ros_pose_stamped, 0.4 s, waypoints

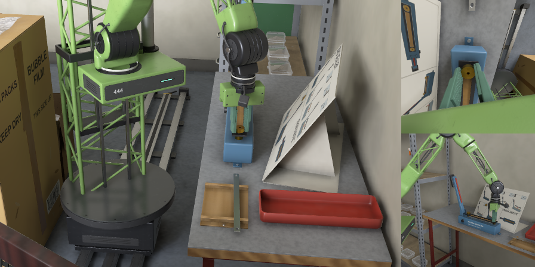R 793 0 83, 0 0 -100, -36 -93 0, 25. Base. Camera 1802 -841 757, -72 51 -46, 57 82 2
pose: {position: {x: 0.7929, y: -0.0005, z: 0.0828}, orientation: {x: 0.983, y: -0.186, z: -0.001, w: 0.001}}
gripper: {position: 0.0248}
base: {forward: 0.0000, left: 0.0000, turn_left: 0.000}

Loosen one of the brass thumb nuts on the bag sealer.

pose: {position: {x: 0.7924, y: -0.0004, z: 0.0834}, orientation: {x: 0.992, y: -0.125, z: -0.001, w: 0.001}}
gripper: {position: 0.0360}
base: {forward: 0.0001, left: -0.0002, turn_left: 0.000}
